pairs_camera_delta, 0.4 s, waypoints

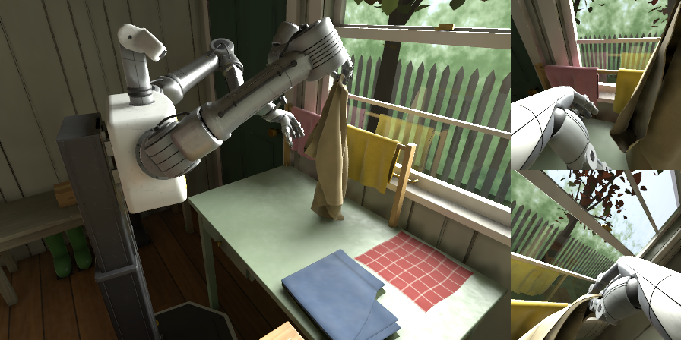R 290 -302 1033, 45 79 41, 89 -39 -23, 0, tips 19 51 131, 28 62 137, 5 58 135, -11 53 131. L 158 -123 1197, 47 85 22, -40 43 -81, 89, tips 10 2 134, 25 -104 136, 7 -103 135, -12 -104 132. Base. Camera 1598, -2 -89 -46

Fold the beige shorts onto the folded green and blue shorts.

R: position x=+0 y=-1 z=+0 thumb thumb_x=+3 thumb_y=+30 thumb_z=-18 index index_x=-8 index_y=-27 index_z=-12 middle middle_x=+0 middle_y=-11 middle_z=-6 ring ring_x=+0 ring_y=+0 ring_z=+0 | L: position x=+34 y=+25 z=-4 rotation rx=+0.1 ry=-0.5 rz=-0.1 grip=-1 thumb thumb_x=+0 thumb_y=+0 thumb_z=+0 middle middle_x=+0 middle_y=+0 middle_z=+0 ring ring_x=+0 ring_y=+1 ring_z=+0 | base forward=+0 left=+0 turn_left=+0.0
